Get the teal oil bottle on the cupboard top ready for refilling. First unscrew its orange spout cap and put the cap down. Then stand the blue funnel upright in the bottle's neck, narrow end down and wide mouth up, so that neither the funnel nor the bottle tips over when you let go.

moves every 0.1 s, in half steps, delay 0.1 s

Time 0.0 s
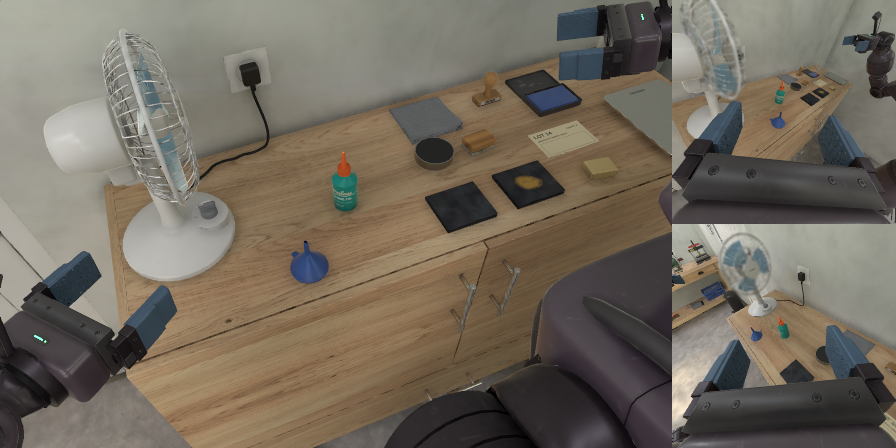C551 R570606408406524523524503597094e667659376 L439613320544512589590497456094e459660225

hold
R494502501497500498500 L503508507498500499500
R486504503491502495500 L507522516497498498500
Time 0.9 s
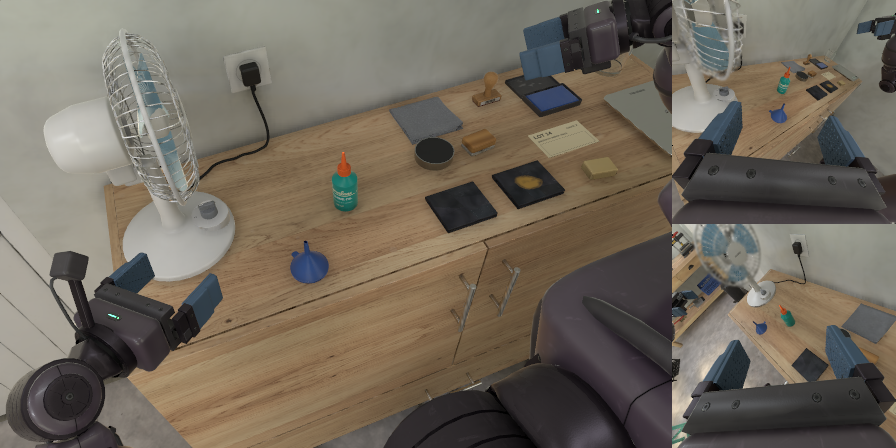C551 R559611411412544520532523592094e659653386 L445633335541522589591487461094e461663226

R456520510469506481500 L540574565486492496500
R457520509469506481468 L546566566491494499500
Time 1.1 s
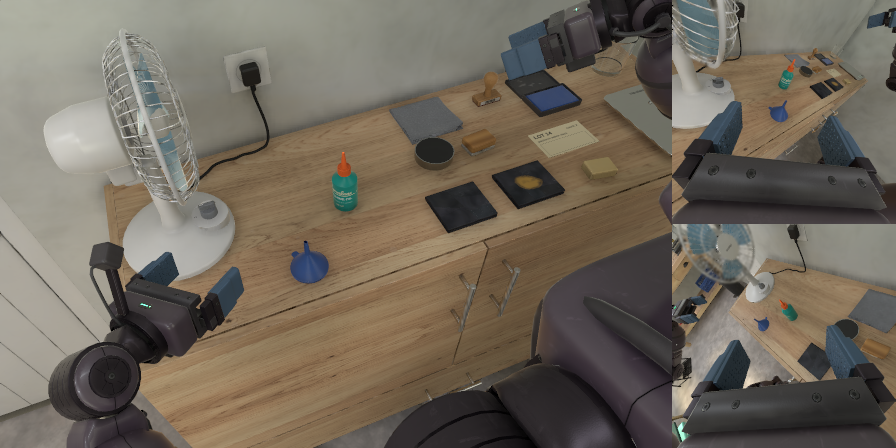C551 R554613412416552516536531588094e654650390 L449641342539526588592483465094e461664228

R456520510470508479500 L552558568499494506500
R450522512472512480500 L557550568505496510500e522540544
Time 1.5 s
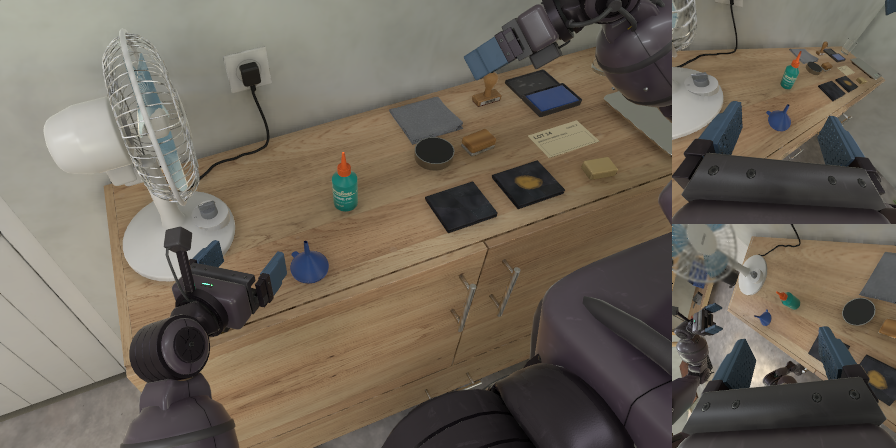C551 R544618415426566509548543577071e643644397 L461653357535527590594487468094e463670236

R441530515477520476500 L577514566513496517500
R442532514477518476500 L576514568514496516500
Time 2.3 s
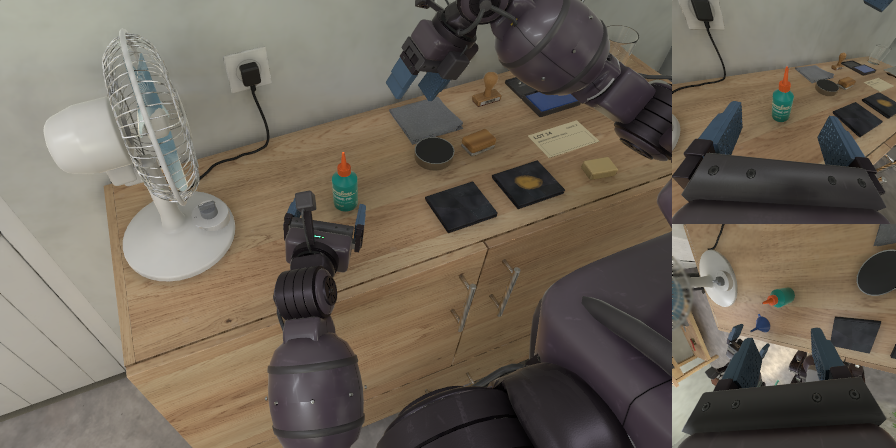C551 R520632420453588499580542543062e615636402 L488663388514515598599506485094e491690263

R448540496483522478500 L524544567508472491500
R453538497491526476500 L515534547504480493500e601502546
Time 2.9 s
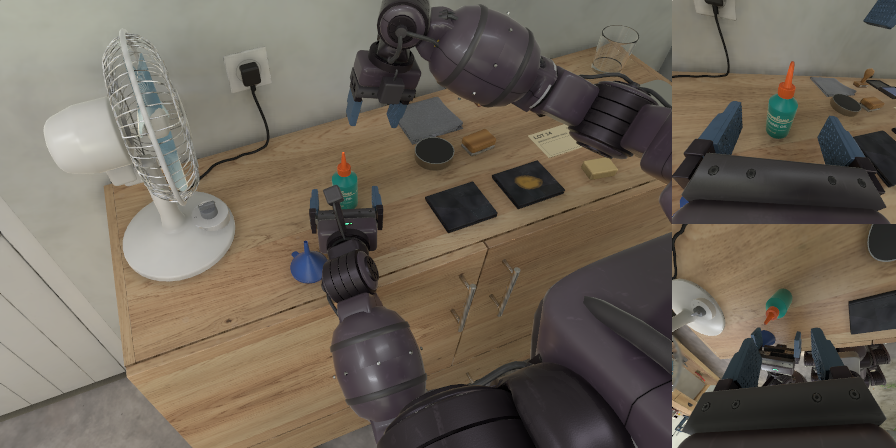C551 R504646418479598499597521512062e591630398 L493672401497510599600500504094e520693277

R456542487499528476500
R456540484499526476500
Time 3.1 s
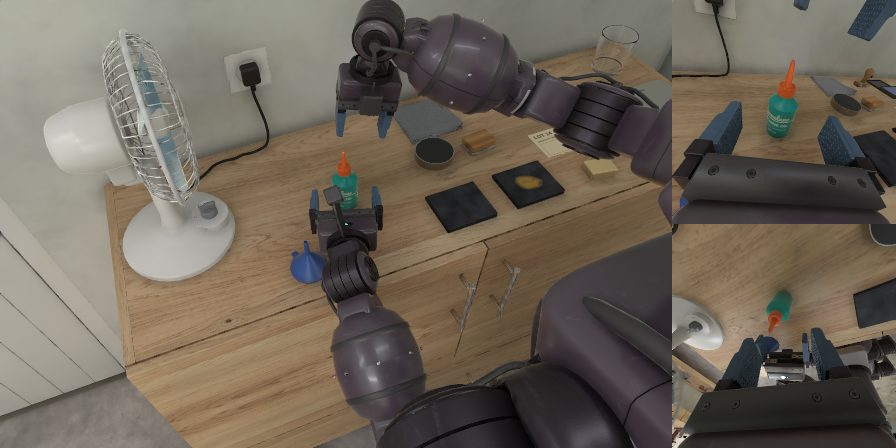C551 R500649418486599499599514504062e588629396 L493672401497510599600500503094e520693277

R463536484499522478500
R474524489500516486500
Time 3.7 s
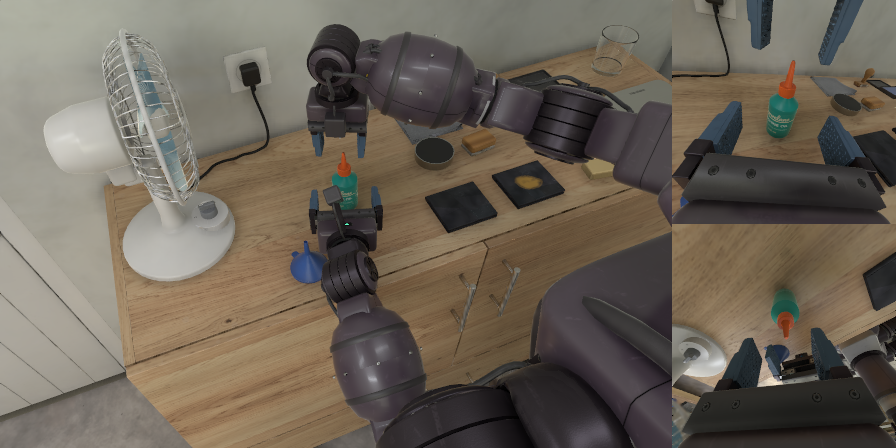C551 R493657415500600499599500488062e574625390 L493672401497510599600500503094e520693277

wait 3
R502508501 L499506509
R503520502501500498478 L499514521500500500474e510498518
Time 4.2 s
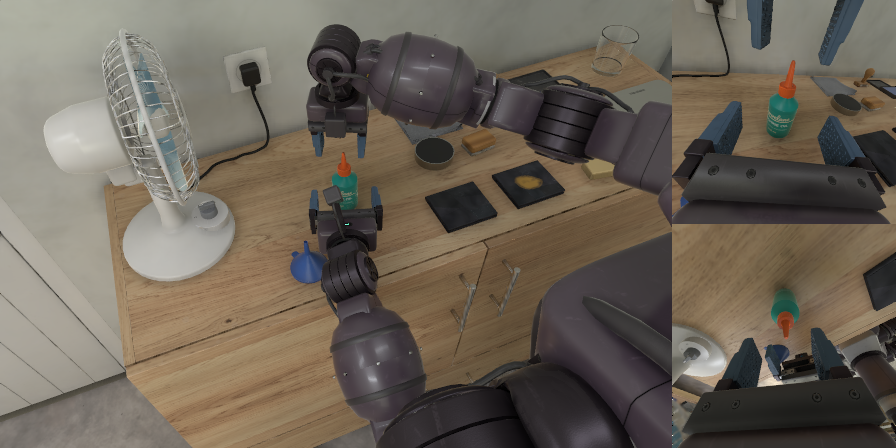C551 R493657415500600500599500488062e574625390 L493672401497510599600500503094e520693277

R505534503 L500522538e507496530
R504542505502500501500 L502526550e496496540
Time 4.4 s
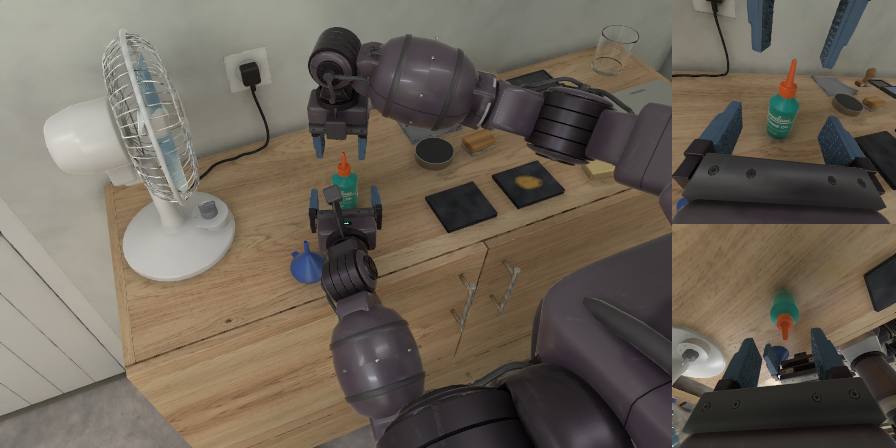C551 R493659415501600500599499488062e574626389 L493674404497510599600500503094e520693280

R502544504 L497520554e489494545
R502542501 L497514550e490494543
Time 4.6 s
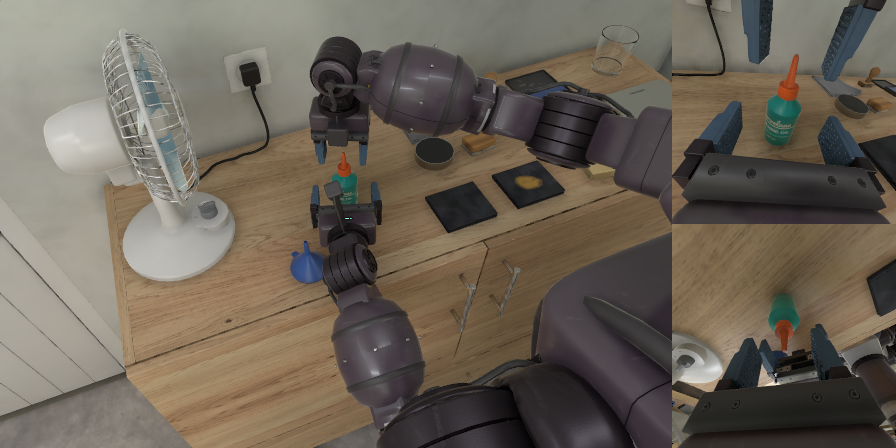C551 R493663415500600500599500488055e575628389 L493676409497510599600500503094e520693283

R500528500 L499506539e493494534
R501520498 L499504525e495496523
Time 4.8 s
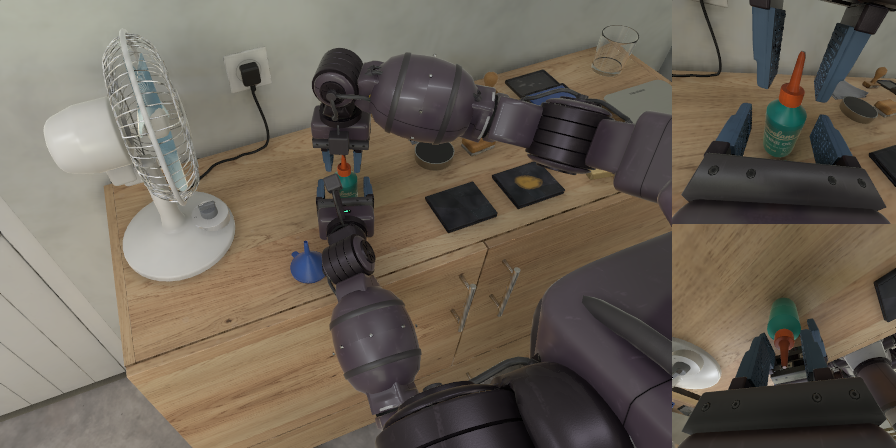C551 R494667416500600501599500488040e575630389 L493678414497510599600500503068e519692287

R500510500 L499500513e498498511
Le501500503
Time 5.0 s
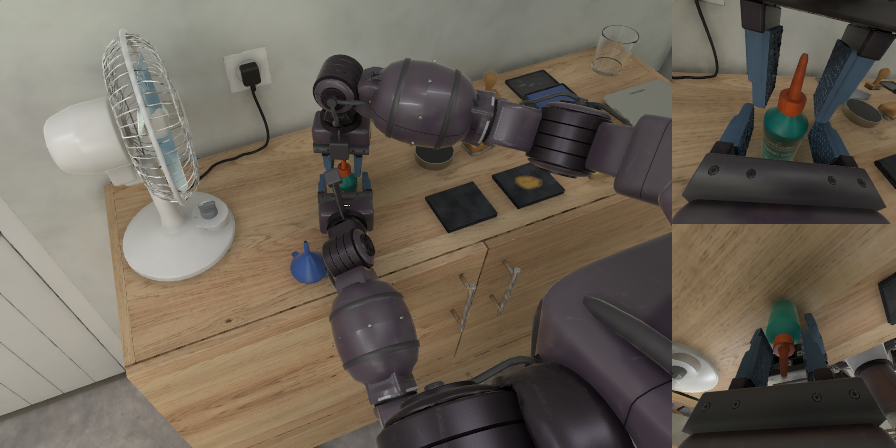C551 R494670416500600500599500488040e575631388 L493678418497510599600500503068e518691290

hold
R500500500500500500460 L501500498500500500474
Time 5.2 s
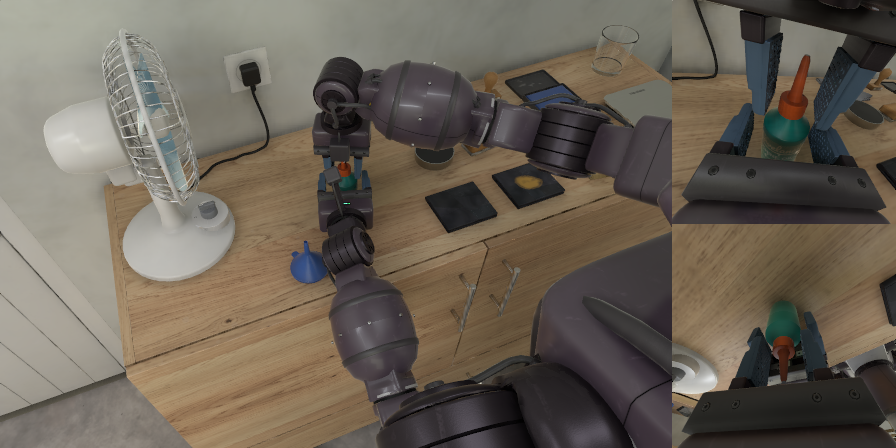C551 R494670416500600500599500488040e575631388 L493678418497510599600500503068e518691291

R500500500
L500500500
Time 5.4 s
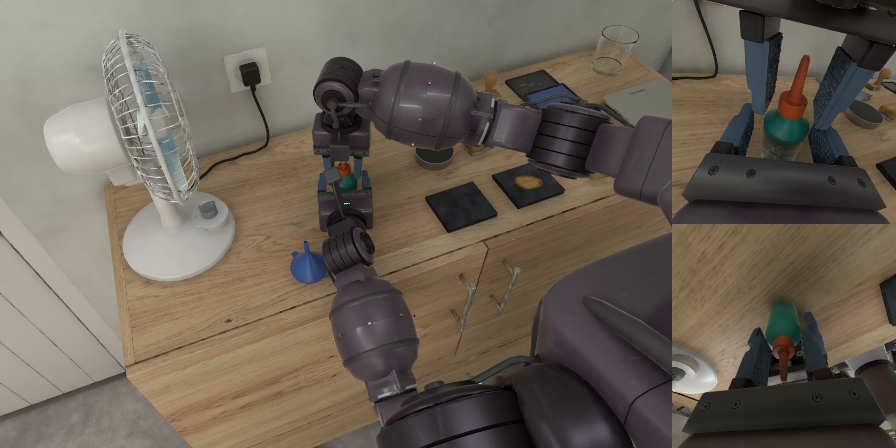C551 R494670416500600500599500488040e575631388 L493678418497510599600500503067e518691290

hold
hold
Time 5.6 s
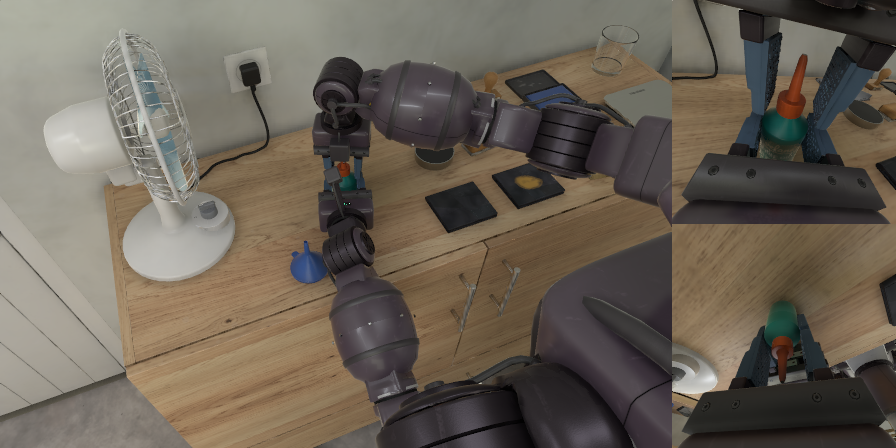C551 R494670416500600500599500488036e575631388 L493678418497510599600500503047e518691290

hold
hold
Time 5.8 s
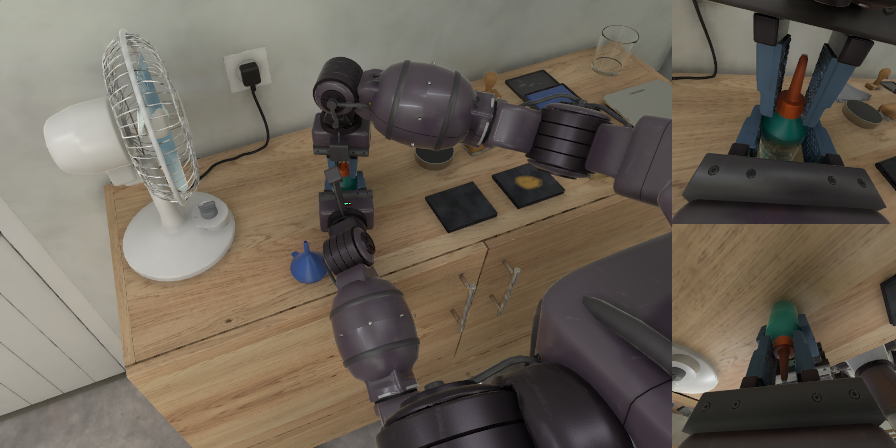C551 R494670416500600500599500488023e575631388 L493678418497510599600500503047e518691290

hold
hold
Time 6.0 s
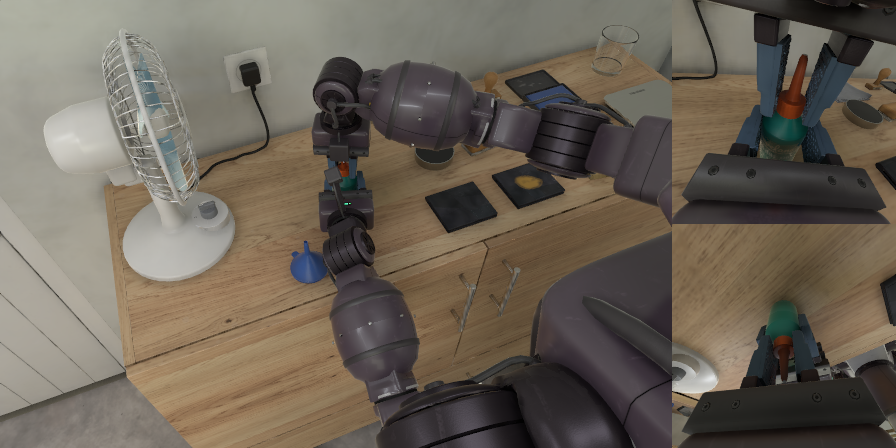C551 R494670416500600501599500488023e575631388 L493678418497510599600500503047e518691290

hold
R500500500500472500500
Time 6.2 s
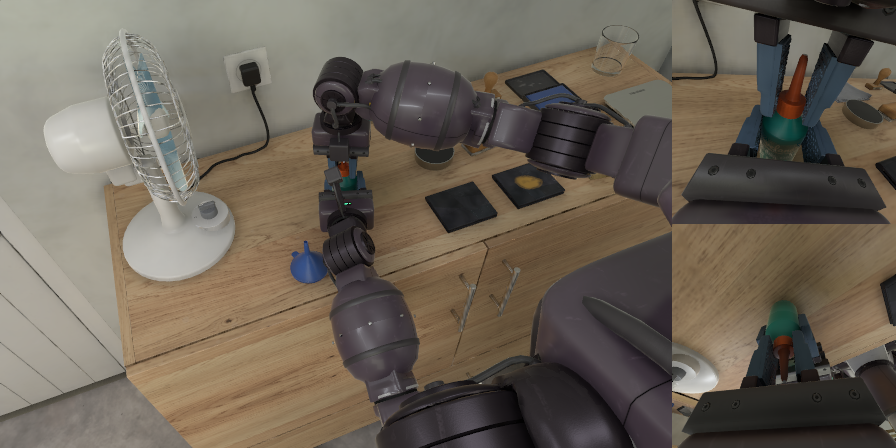C551 R494670416500600501599500488023e575631388 L493678418497510599600500503047e518691290

R500500500498442499500
R502498501499412497500
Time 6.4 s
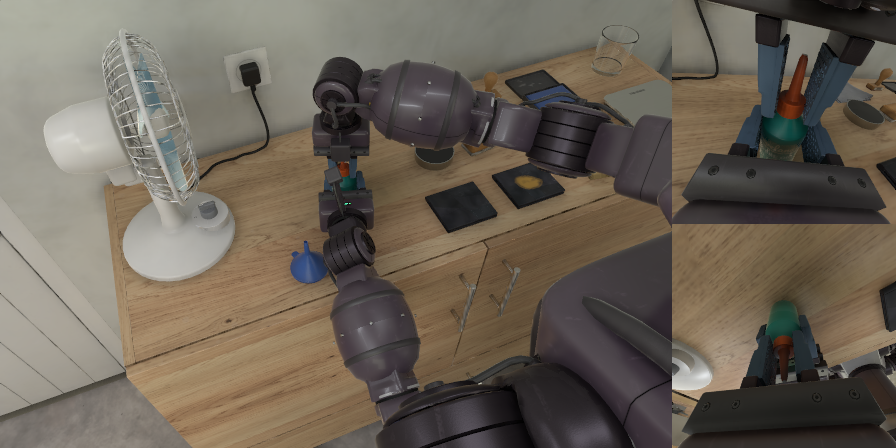C551 R493670416500600501600500500023e575631388 L493678418496510599600500504047e519691291

R502498501499394497500e503488507
R502498501498386499500
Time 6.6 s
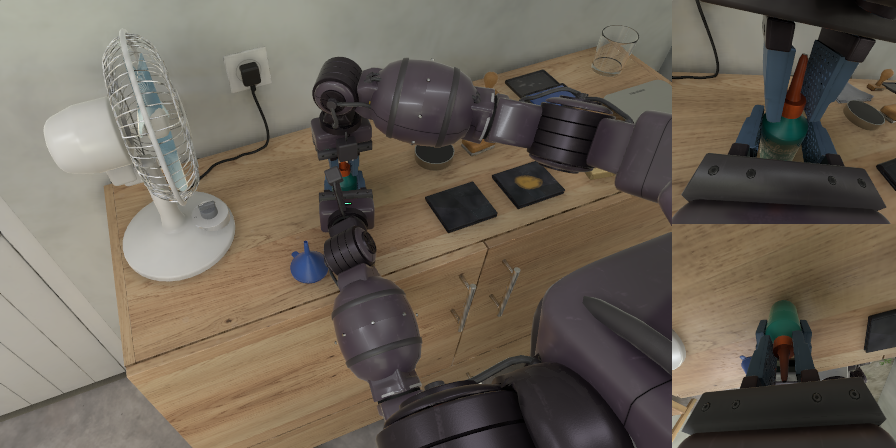C551 R493670416500600501590500543023e575629389 L493678418496510599600500504047e519691291

R502498501498388499500
R502498501498388499500
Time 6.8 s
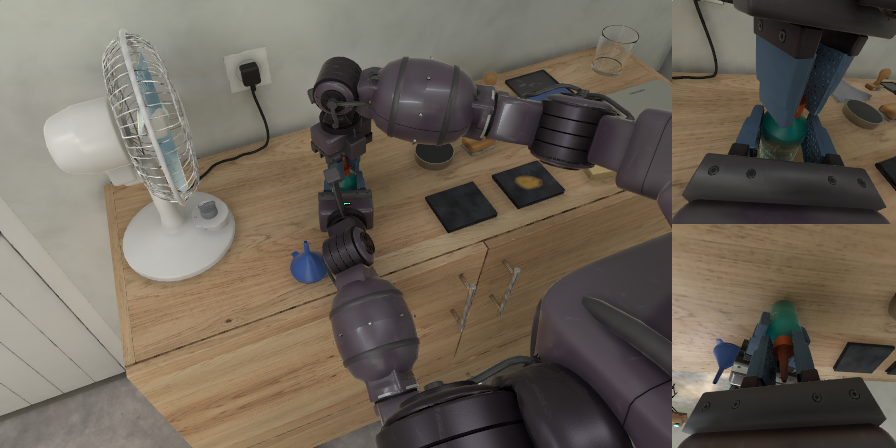C551 R493670416500600500573500569023e576628390 L493678418497511599600500503047e518691291

R501498498498388499500
R501498498499388497500
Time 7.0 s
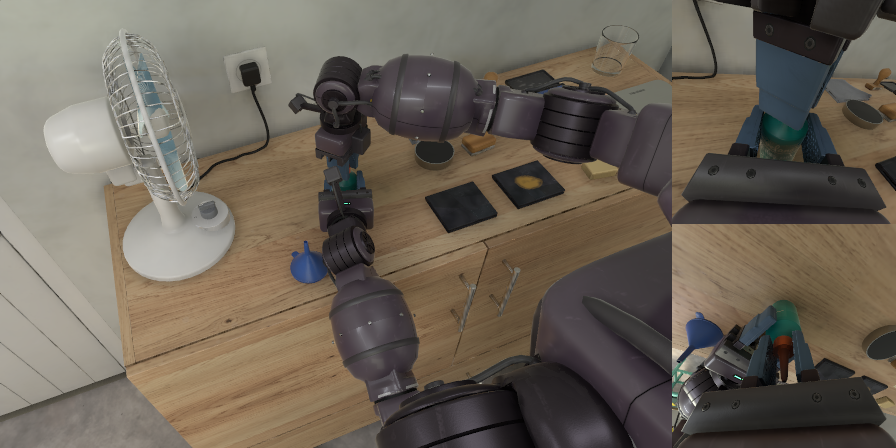C551 R493670416499600501530500596023e576625392 L493678418497511599600500503047e518691291

R502498501499388497500e500488504
R502498501499390497500
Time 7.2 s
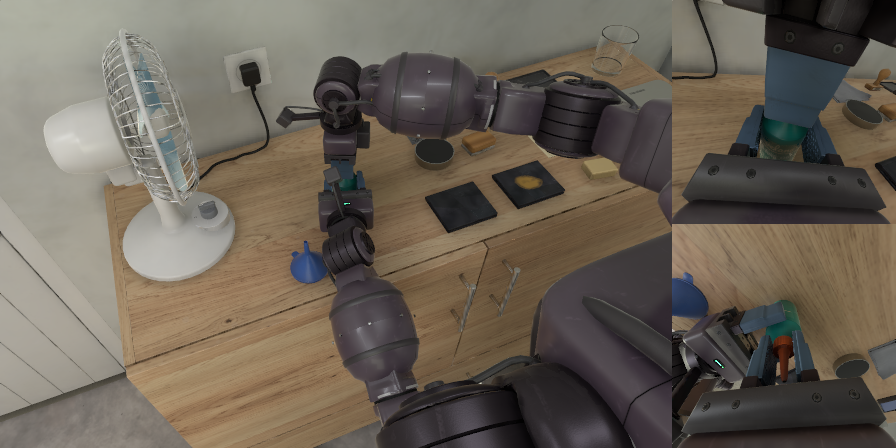C551 R493670416500600501499499600023e577624392 L493678418497510599600499503047e518691290

R502498501499390497500
R500498500499388497500
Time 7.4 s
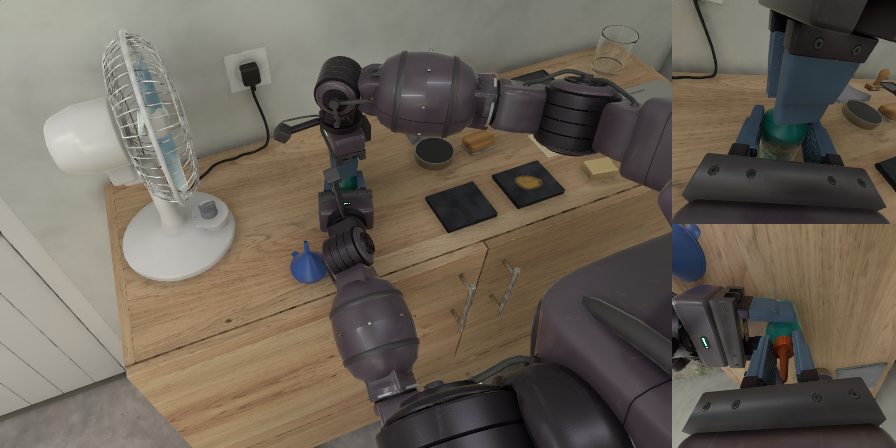C551 R494670416499600501460499592023e577624393 L493678418497510599600499503047e518691291

R500498500499396497510
R502498501499434497500
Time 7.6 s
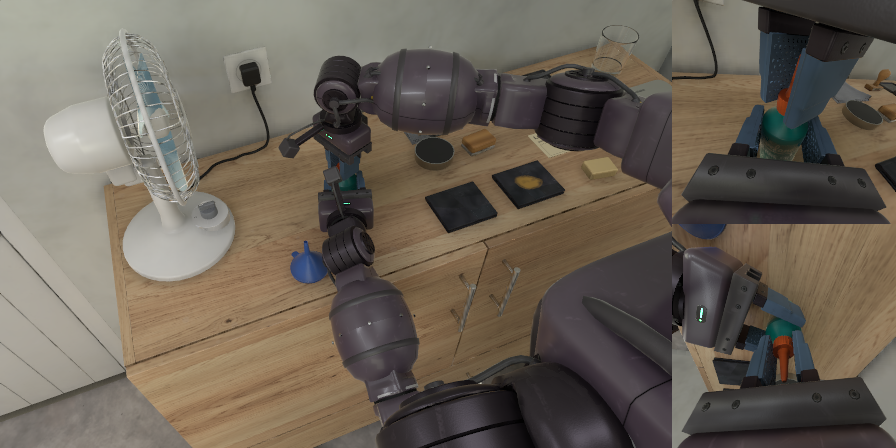C551 R493670416499600500427499568023e577622393 L493678418497510599600499503047e518691290

hold
R502498501501496498500
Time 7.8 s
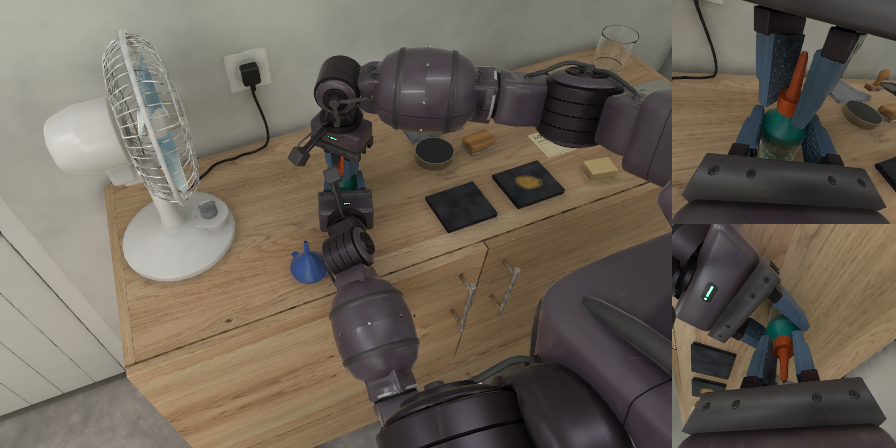C551 R494670416499600500415499553025e577621394 L493678418497510599600499503047e518691290

hold
hold
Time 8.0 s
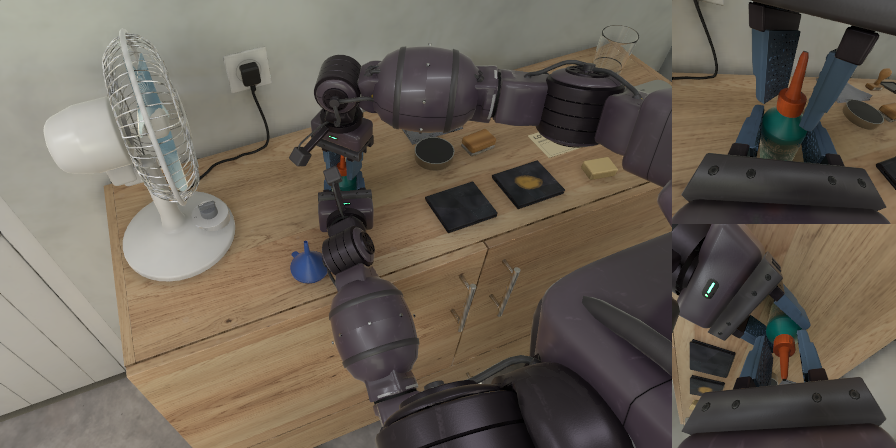C551 R494670416500600500415500552033e577620394 L493678418497510599600500503047e518691291

R498500499500508500500
R498500499500546500500e497510493
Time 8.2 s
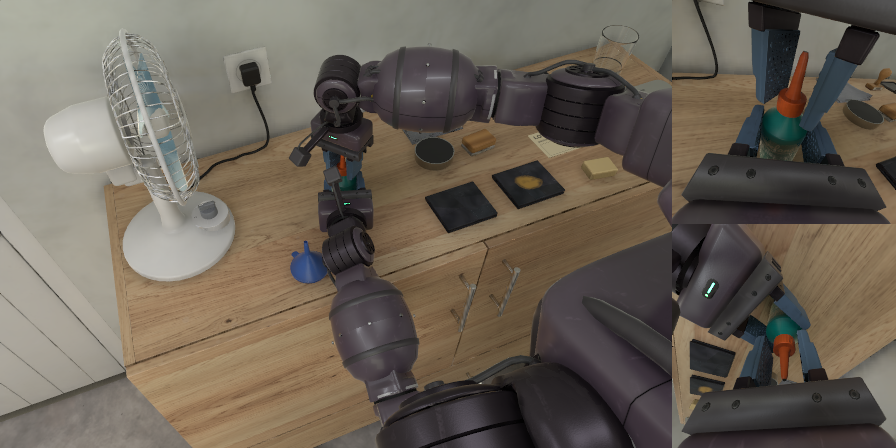C551 R494670416500600500415500553033e577620394 L493678418497510599600500503047e518691290

R500500500500586500500
R503502499500606500500
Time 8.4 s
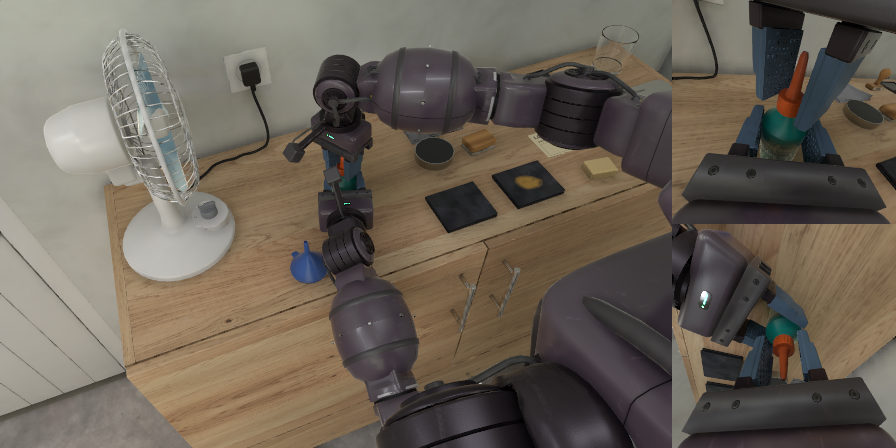C551 R493670416500600500436500577033e576622393 L493678418497510599600500503047e518691290

R503502499502612501500
R500502500502612501500
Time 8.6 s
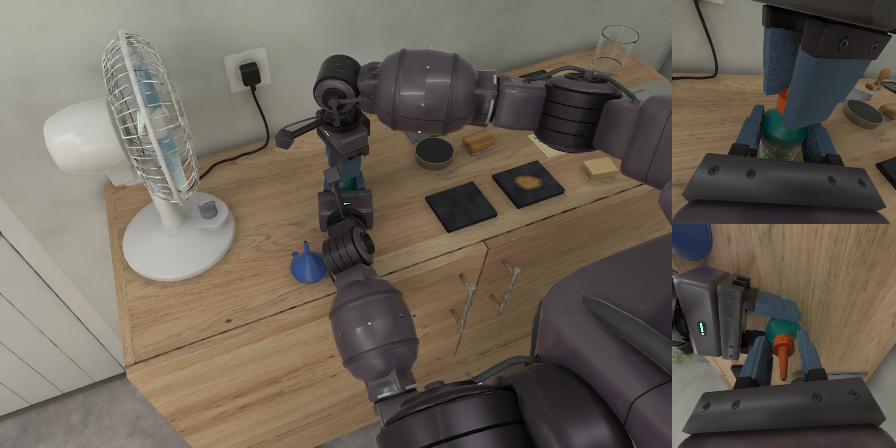C551 R494670416500600500462500592033e577622393 L493678418497510599600500503047e518691290

R498500499502612501500e496516491
R498500499500612500500
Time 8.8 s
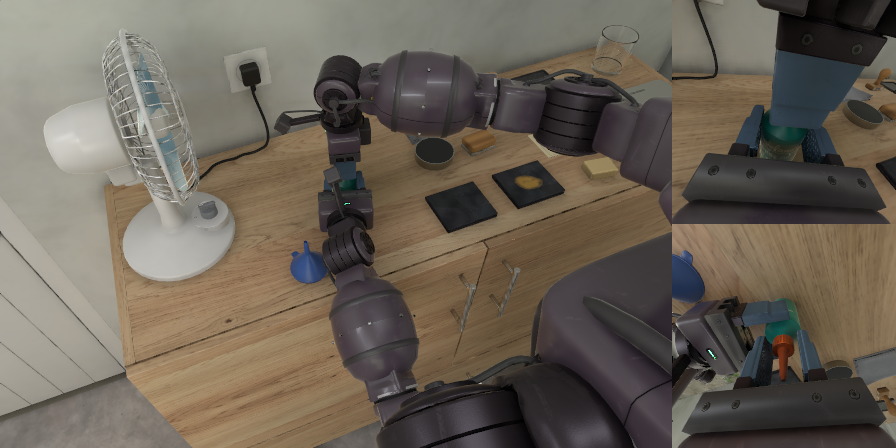C551 R494670416500600500502500600033e577623392 L493678418497510599600500503047e518691290

R501500498500610500500
R502500501502610501500
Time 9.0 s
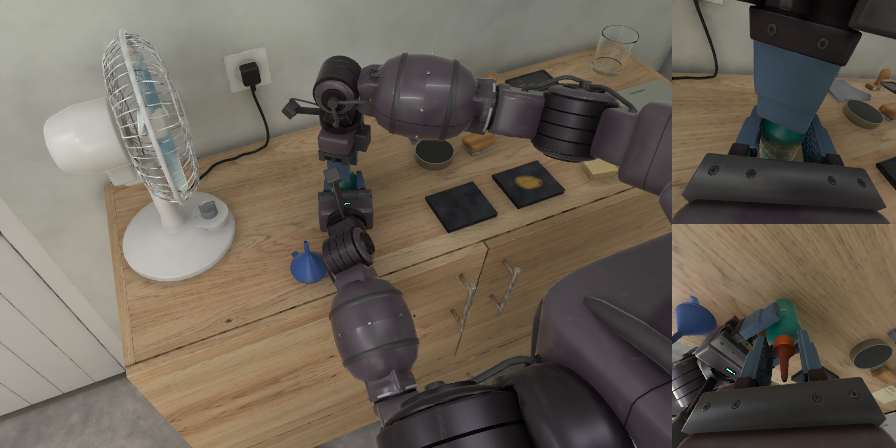C551 R493670416500600500542500591033e576625391 L493678418497510599600500503047e518691290

R500500500502612501500e496520491
R500500500500612500500
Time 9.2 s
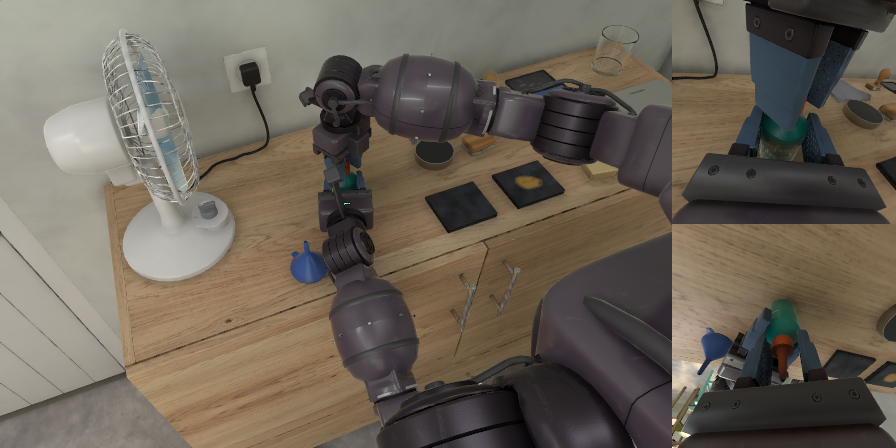C551 R494670416500600501574500567033e576626391 L493678418497510599600500503047e518691290

R501502498500612500500
R500500500503612499500
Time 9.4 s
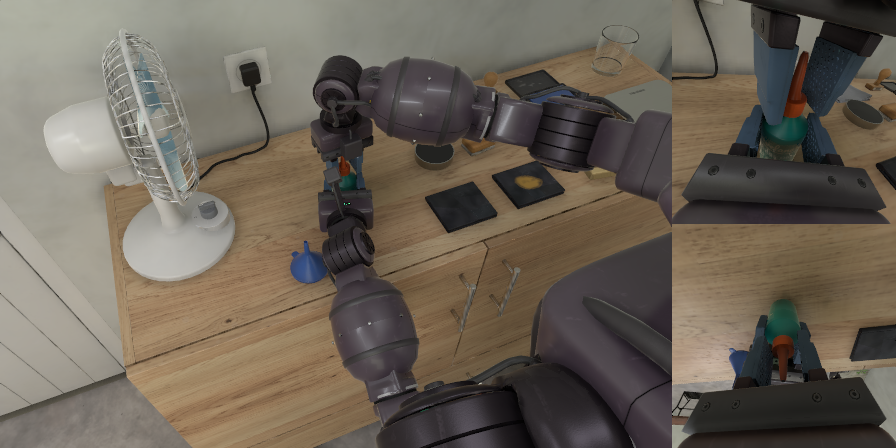C551 R494670416500600500595500531033e575629389 L493678418497510599600500503047e518691290

R500500500503604499500
R498500499500564500500
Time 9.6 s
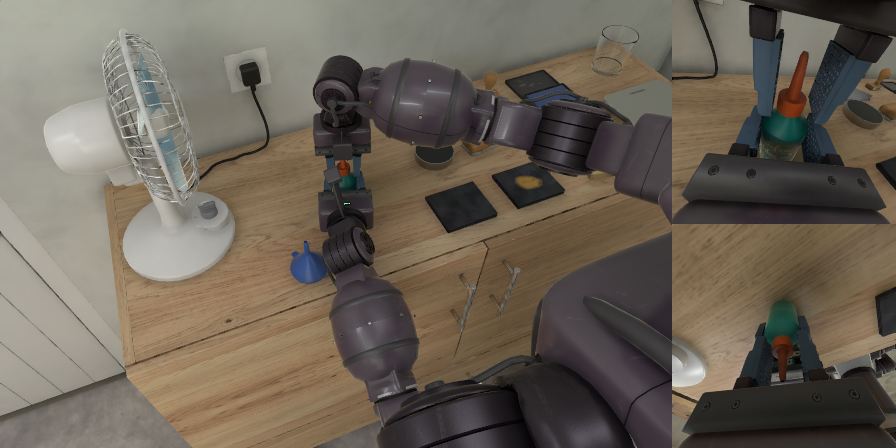C551 R494670416500600501598500483033e575630388 L493678418497510599600500503047e518691290

R500502500500524500500
hold
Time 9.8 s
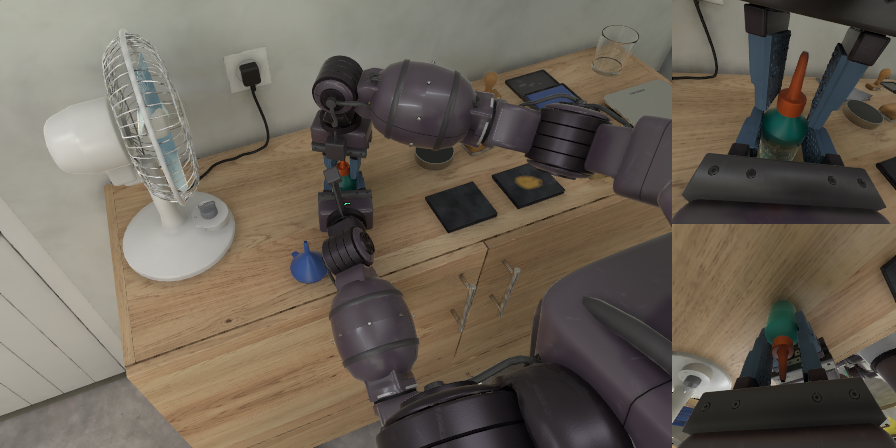C551 R494670416500600500596500473033e575631388 L493678418497510599600500503047e518691290

R500500500500500500467
hold
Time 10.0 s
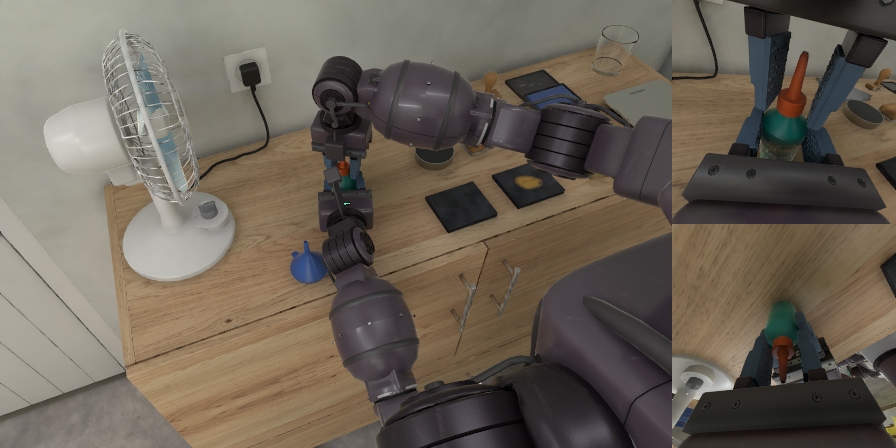C551 R494670416500600501596500472033e575631388 L493678418497510599600500503047e518691290

hold
hold
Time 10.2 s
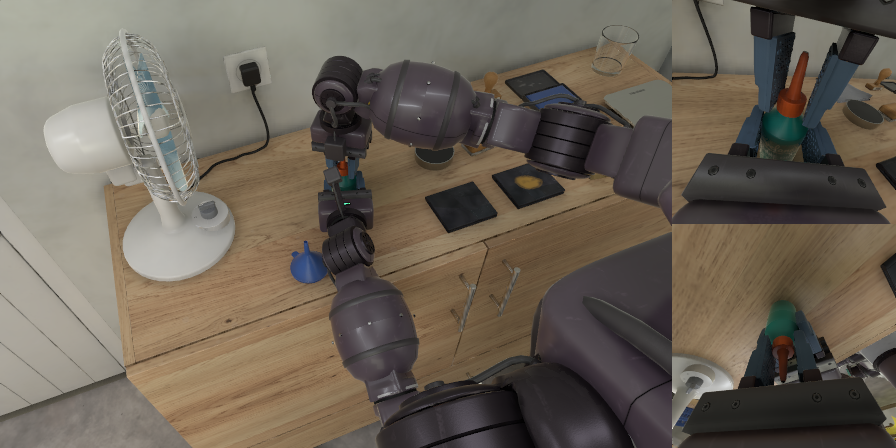C551 R494670416500600500596500472024e575631388 L493678418497510599600500503047e518691290

R501500498500492500500
R502500501500454500500
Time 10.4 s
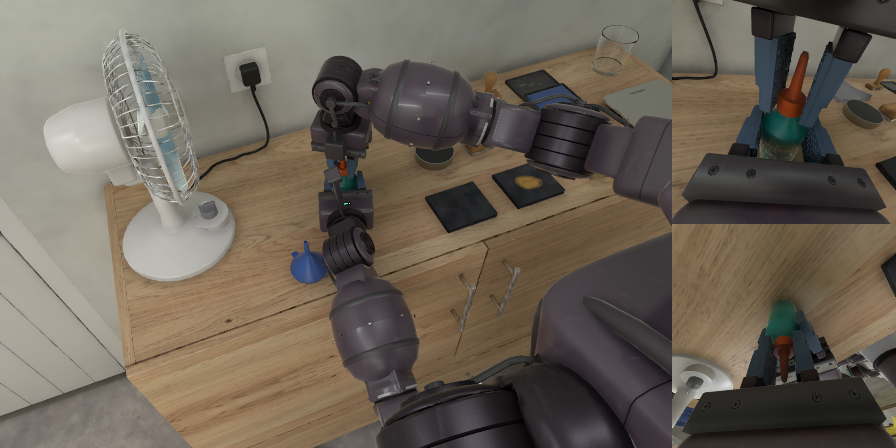C551 R493670416500600500596500473023e575631388 L493678418497510599600500503047e518691290

R502498501498414499500e503492507
R502498501498392499500
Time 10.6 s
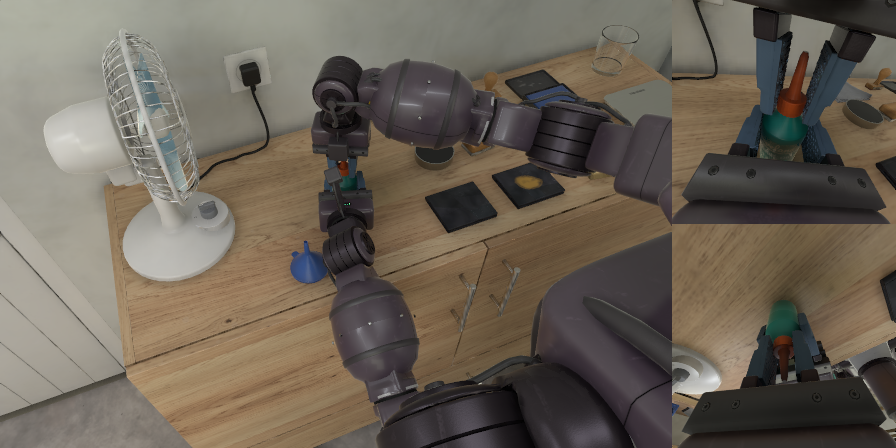C551 R494670416500600500600500504023e575630389 L493678418497510599600500503047e518691291

R500498500498388499500
R500498500498388499500
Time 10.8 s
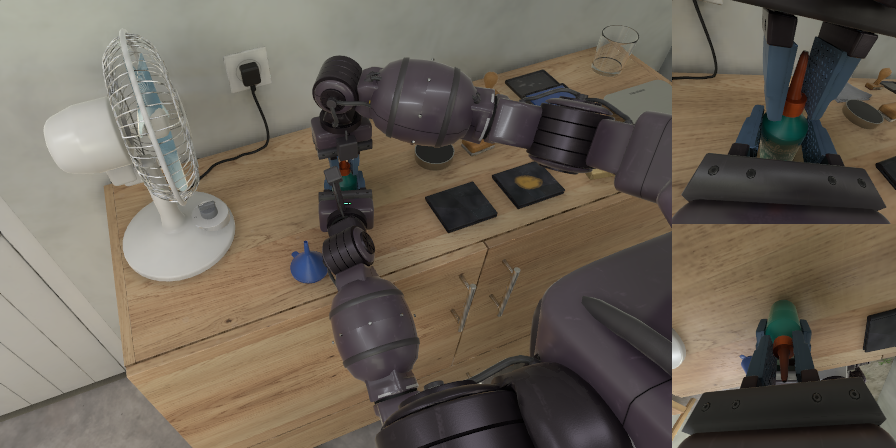C551 R493670416500600500590500543023e575628390 L493678418497511599600500503047e518691291

R500498500498388499500
R503498499498388499500
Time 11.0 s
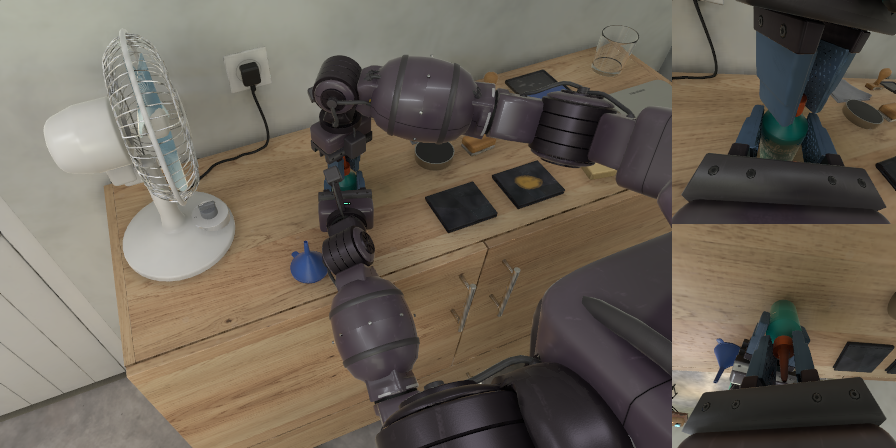C551 R493670416500600501573500568023e576627390 L493678418497511599600500503047e518691291

R503498499498388499500e501488506
R500496500499388497500
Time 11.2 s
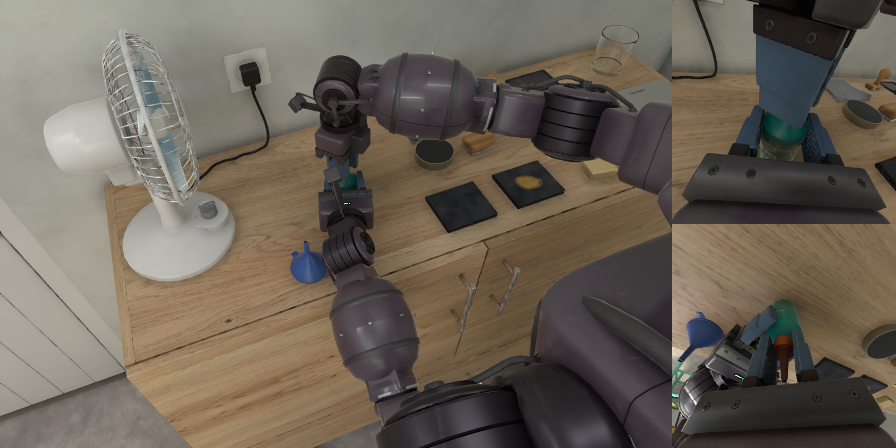C551 R494670416500600501539500592023e576625392 L493678418497511599600500503047e518691291

R500496500499388497500
R502498501499388497500
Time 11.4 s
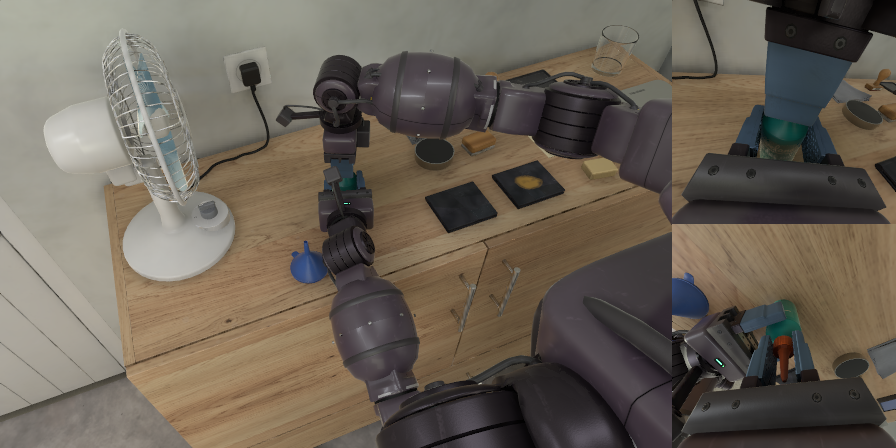C551 R493669416499600501489499599023e577623392 L493678418497510599600499503047e518691291

R502498501499388497500
R500496500498390499500e500490504
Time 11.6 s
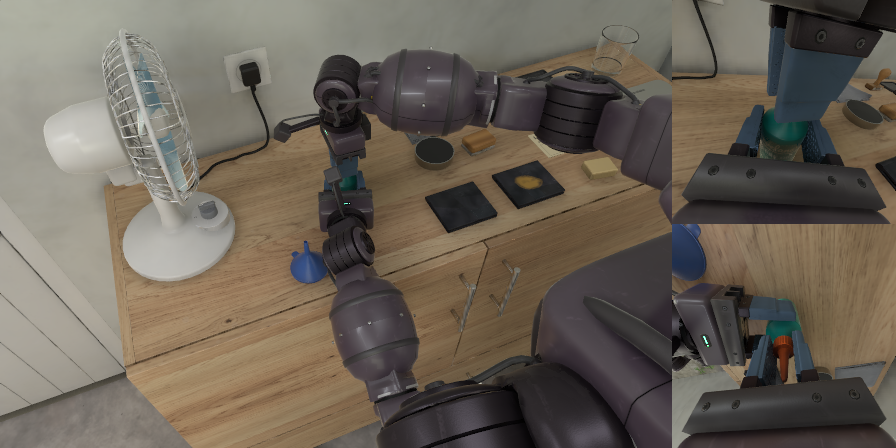C551 R494669416500600501459499591023e577622393 L493678418497510599600500503047e518691290

R500498500498396499500
R502496501498434499500
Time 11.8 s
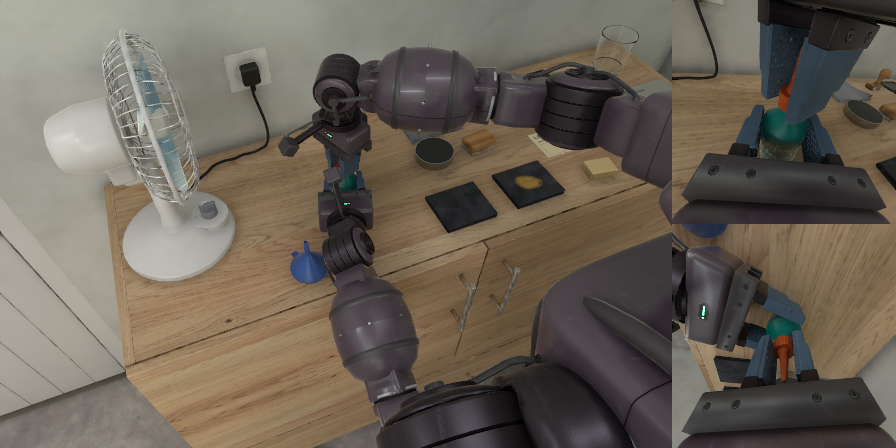C551 R494669416500600500427500568023e577621393 L493678418497510599600500503047e518691290

R500490500500476500500
R500488500
